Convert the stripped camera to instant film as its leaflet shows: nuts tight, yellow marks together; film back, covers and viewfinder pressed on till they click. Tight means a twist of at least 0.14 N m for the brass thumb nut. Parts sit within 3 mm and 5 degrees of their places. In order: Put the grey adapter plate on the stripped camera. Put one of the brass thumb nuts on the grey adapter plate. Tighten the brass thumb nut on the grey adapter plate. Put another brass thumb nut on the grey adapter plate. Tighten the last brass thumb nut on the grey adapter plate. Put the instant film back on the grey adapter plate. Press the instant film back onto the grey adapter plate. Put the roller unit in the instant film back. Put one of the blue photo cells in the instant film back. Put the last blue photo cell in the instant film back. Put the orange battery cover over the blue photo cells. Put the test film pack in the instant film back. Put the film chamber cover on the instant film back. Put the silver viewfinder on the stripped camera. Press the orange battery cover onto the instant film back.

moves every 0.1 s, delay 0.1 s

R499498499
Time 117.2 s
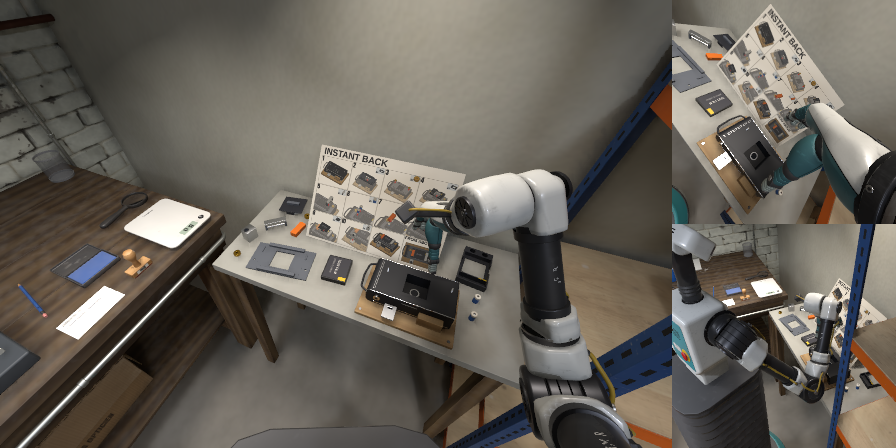C543 R551605349500600500498500600096t515488623i521606624m504606625r487607622l472604602e585612280 E499544

E489501
E465503
E435505
E414506
E415506
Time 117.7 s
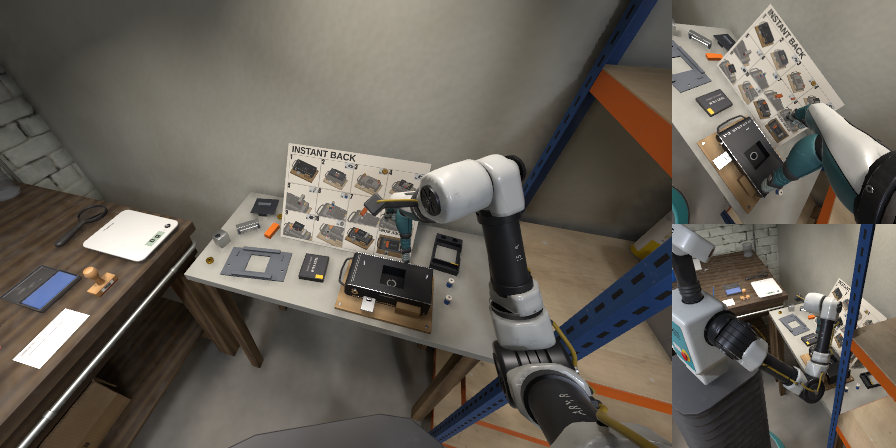C544 R531605355500600500482500598096t515488623i521606624m504606625r487607622l472604602e576611293 E489545

E439504
hold
hold
hold
hold
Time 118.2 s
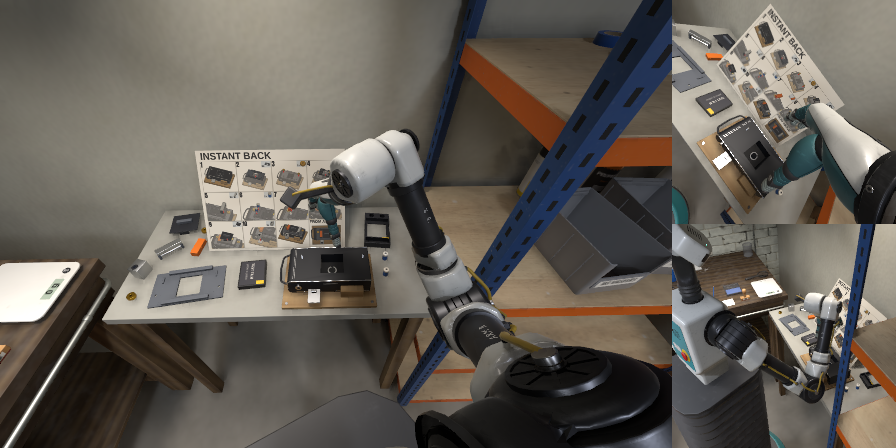C545 R499604358500600500457500590096t515488623i521606624m504606625r487607622l472604602e559611310 E474546

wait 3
Rt500498499i500503498m500501499
Rt500491496i500511495m500507497r500504498l500501499
Rt500484491i500517490m500511493r500511493l499507495
Rt501481487i500522485m500519487r500515490l499511492
Rt500484488i500516487m500514489r500516489l498519484
Rt499491491i500510490m500510491
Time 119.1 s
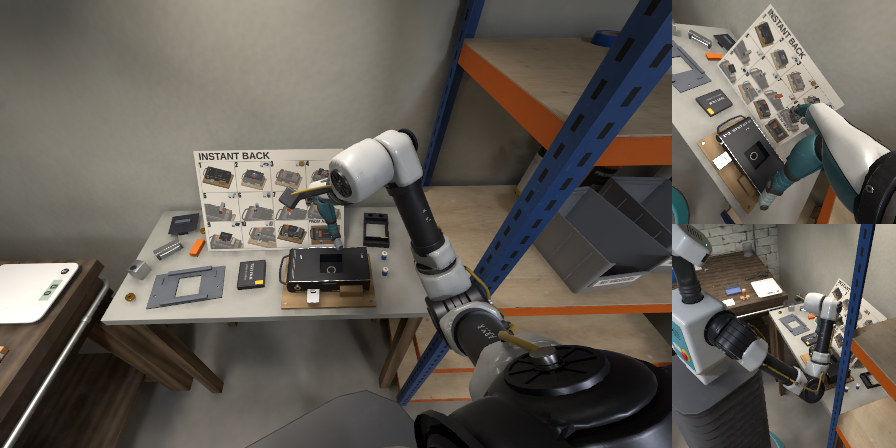C545 R499604358500600500457500590096t516470613i521624615m504621616r487619614l471611598e558611310 E474546

Rt497496496i500504495m500507495r500508493l499508492
Rr500506495l499504495
Rt501499499m500503498l499504496
B500500503
B501500510
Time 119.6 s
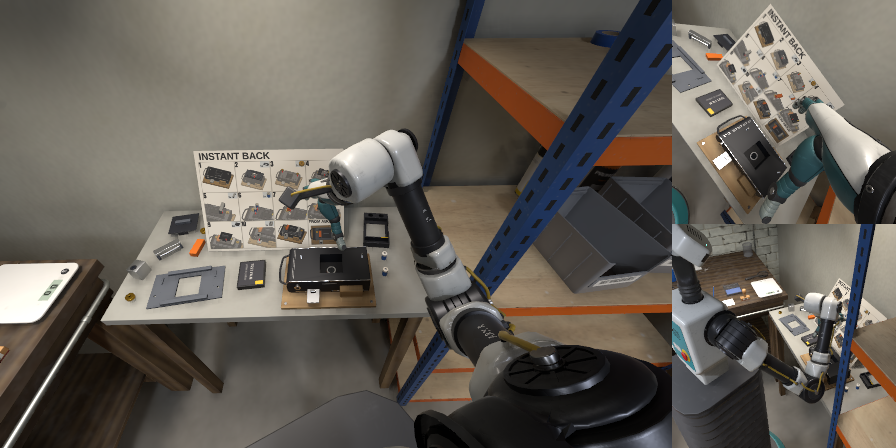C545 R499604358500600500457500590096t514464607i521630607m504630608r487631605l470624585e558611310 E474546

B501499518
B502498527
B502498535
B503498543
B503498550
